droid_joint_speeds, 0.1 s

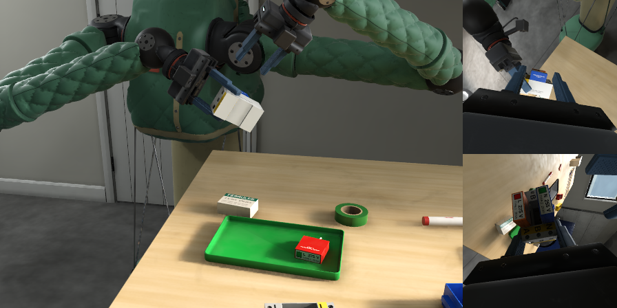R joints 75 6 -71 117 -125 56 -76, 537 375 197, 15 87 -47, -18 49 85, 54. L joints -13 85 40 127 -42 90 -102, 466 407 273, -7 -66 -75, -57 64 -52, 54. Torso joints 546. Camera 1417 758 449, -86 -36 -35, -39 92 0

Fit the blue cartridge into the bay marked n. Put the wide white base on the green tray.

[-0.14, -0.15, 0.10, -0.25, 0.00, 0.23, 0.65, 0.60, 0.17, 0.08, 0.10, -0.27, 0.19, 0.28, 0.02, 0.51, 0.000]
